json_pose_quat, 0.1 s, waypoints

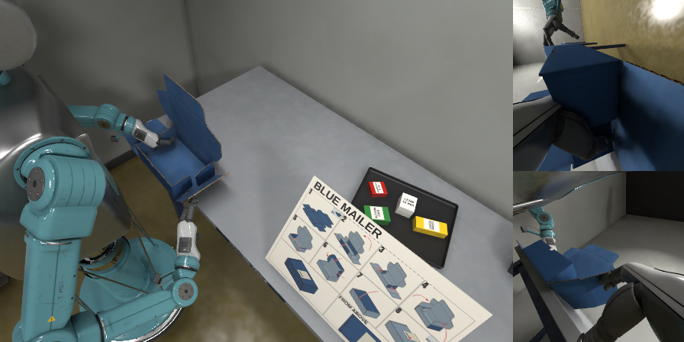R 271 -234 822, 66 53 -54, 34 43 84, 96, tips 15 -12 123, 21 106 124, 4 106 125. L 399 114 802, 79 -1 -61, 1 100 0, 0, tips 17 -36 124, 23 -49 125, 4 -49 123. Base. Camera 98 -679 1622, 42 45 -79, 74 -68 1
{"right": {"position": [0.271, -0.234, 0.822], "rotation": [0.235, 0.328, 0.814, 0.419], "gripper": 0.096, "thumb": [0.015, -0.012, 0.123], "index": [0.021, 0.106, 0.124], "middle": [0.004, 0.106, 0.125]}, "left": {"position": [0.399, 0.114, 0.802], "rotation": [0.443, 0.002, 0.896, -0.003], "gripper": 0.000, "thumb": [0.017, -0.036, 0.124], "index": [0.023, -0.049, 0.125], "middle": [0.004, -0.049, 0.123]}, "base": [0.000, 0.000, 0.000]}

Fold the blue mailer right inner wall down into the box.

{"right": {"position": [0.272, -0.233, 0.822], "rotation": [0.233, 0.333, 0.811, 0.420], "index": [0.021, 0.105, 0.124], "middle": [0.004, 0.107, 0.125]}, "left": {"position": [0.402, 0.117, 0.791], "rotation": [0.455, 0.003, 0.890, 0.000], "thumb": [0.017, -0.054, 0.117], "index": [0.020, -0.037, 0.119], "middle": [0.004, -0.049, 0.122]}}
